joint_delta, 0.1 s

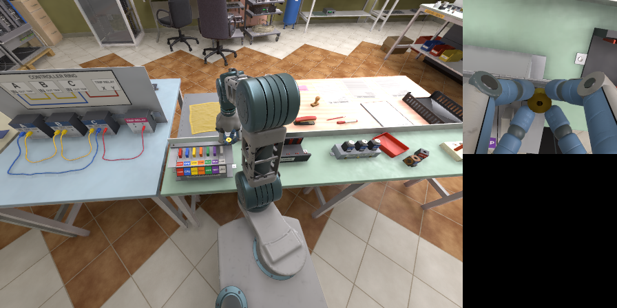R joints -20 9 3 119 0 58 140, 521 115 164, 0 0 -100, -62 -78 0, 24, tips 0 -22 157, 21 0 157, 0 21 157, -22 0 157. Torso joints 576. Base. Camera 14 156 739, 59 -6 -81, -10 -99 0

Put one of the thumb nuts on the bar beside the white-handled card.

R538440498499501503251506t500497499i503500499m500503499r497500499
